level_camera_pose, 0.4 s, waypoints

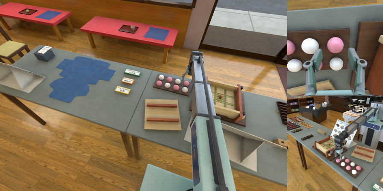R 357 816 786, 0 100 0, 94 0 -34, 60. Base. Camera 886, 0 79 61, 100 0 0
R589704446500600500594500466060 B500500500

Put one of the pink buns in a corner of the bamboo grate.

R589714447500600500594500466060
